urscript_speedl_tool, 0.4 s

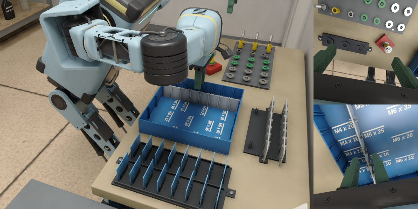R 144 539 838, 1 100 -1, -43 0 -90, 26. L 295 386 1160, 0 100 0, -34 0 -94, 110. Base. Camera 631, 0 60 80, 100 0 0

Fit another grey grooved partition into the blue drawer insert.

speedl(in_tool([0.107, 0.012, -0.003, 0.00, 0.00, 0.65]), a=5) # right
rq_move(194) # right
speedl(in_tool([0.000, 0.000, 0.000, 0.00, 0.00, 0.00]), a=5) # left
rq_move(0) # left
set_base([0.000, 0.000, 0.000])
